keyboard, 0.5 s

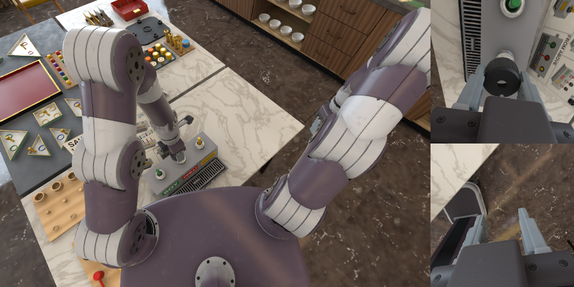R 393 623 388, 0 100 -1, 99 0 16, 48. L -150 691 322, -1 100 -1, -61 0 79, 50. Base. Camera 1693, 0 89 47, 100 0 0

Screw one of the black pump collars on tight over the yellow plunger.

R> w1 L> d76 f1 w75 q5 x6
